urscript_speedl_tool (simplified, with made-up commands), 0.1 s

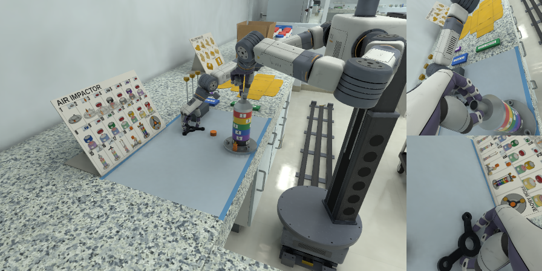R -62 553 1055, 0 100 0, -87 0 -49, 33, tips 15 13 124, 15 80 125, 6 44 75, -10 40 67, -21 39 59. L 154 334 904, -1 100 2, 2 2 -100, 14, tips 15 -33 124, 24 -61 125, 6 -62 126, -10 -43 56, -22 -42 51. Base. Camera 567, 0 49 87, 100 0 0

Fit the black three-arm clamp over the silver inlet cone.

right: speedl(in_tool([0.000, 0.000, 0.000, 0.00, 0.00, 0.00]), a=5)
right: rq_move(189)
right: set_thumb([0.000, 0.059, -0.005])
right: set_index([0.003, -0.054, -0.004])
right: set_middle([0.000, 0.000, -0.011])
right: set_ring([0.000, 0.000, -0.011])
right: set_little([0.005, 0.001, -0.017])
left: speedl(in_tool([0.001, 0.000, -0.004, 0.00, 0.00, 0.00]), a=5)
left: rq_move(212)
left: set_thumb([-0.004, 0.038, 0.006])
left: set_index([0.003, -0.031, 0.006])
left: set_middle([0.000, -0.021, 0.005])
left: set_ring([0.000, 0.000, 0.000])
left: set_little([0.000, 0.000, 0.000])
set_base([0.000, 0.000, 0.00])
